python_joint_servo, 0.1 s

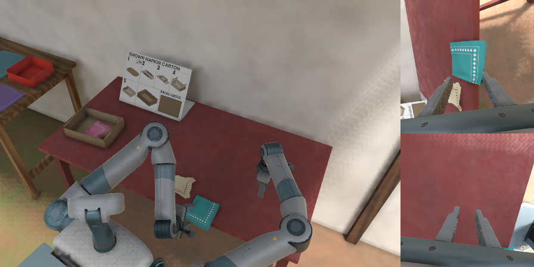R joints 103 37 -96 82 -81 93 -53, 691 -261 905, 0 0 -100, -99 -13 0, 36. L joints 113 -12 -109 135 69 -100 73, 437 -49 861, 72 10 -68, -66 -21 -73, 70. Torso joints 547. Base. Camera -229 -520 2158, 60 38 -70, 56 -83 2
right.servo_j([1.790, 0.645, -1.670, 1.424, -1.408, 1.629, -0.929])
right.gripper.move(0.036)
left.servo_j([1.976, -0.206, -1.902, 2.364, 1.208, -1.747, 1.265])
left.gripper.move(0.070)
torso.move(0.547)
base.move(0.000, 0.000, 0.000)

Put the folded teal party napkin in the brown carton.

left.servo_j([1.953, -0.336, -1.989, 2.312, 1.149, -1.802, 1.285])
left.gripper.move(0.074)
